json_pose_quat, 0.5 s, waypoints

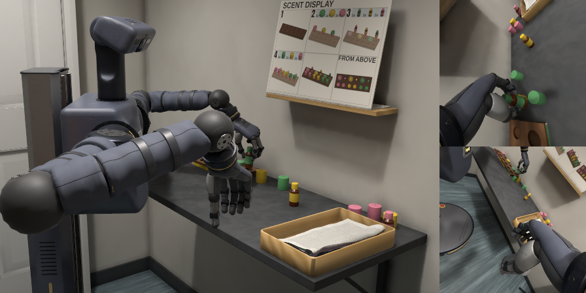R 304 -323 973, 0 0 -100, 39 92 0, 62, tips 15 9 125, 21 85 125, 4 85 126, -13 86 122, -27 88 109. L 464 396 905, 13 20 -97, -83 55 0, 23, tips 15 -29 124, 24 -66 125, 7 -67 125, -10 -43 56, -22 -41 51. Base. Camera 217 -1249 1342, 8 97 -24, 100 -8 1
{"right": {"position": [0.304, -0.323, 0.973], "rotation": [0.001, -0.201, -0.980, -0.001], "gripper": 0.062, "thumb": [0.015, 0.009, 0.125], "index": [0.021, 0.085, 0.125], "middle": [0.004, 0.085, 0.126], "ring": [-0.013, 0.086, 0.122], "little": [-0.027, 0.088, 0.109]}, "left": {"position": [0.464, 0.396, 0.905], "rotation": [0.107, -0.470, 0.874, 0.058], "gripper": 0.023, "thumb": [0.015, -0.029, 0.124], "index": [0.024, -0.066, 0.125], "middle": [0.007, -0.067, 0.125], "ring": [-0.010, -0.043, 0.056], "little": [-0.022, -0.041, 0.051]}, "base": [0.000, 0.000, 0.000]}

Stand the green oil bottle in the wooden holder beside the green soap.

{"right": {"position": [0.305, -0.324, 0.973], "rotation": [0.001, -0.200, -0.980, -0.001], "gripper": 0.061, "thumb": [0.015, 0.010, 0.125], "index": [0.021, 0.086, 0.125], "middle": [0.004, 0.086, 0.126]}, "left": {"position": [0.463, 0.455, 0.903], "rotation": [0.110, -0.413, 0.902, 0.051], "gripper": 0.008, "thumb": [0.017, -0.042, 0.120], "index": [0.023, -0.060, 0.124], "middle": [0.006, -0.060, 0.123], "ring": [-0.011, -0.043, 0.056], "little": [-0.021, -0.041, 0.051]}, "base": [0.000, 0.000, -0.001]}
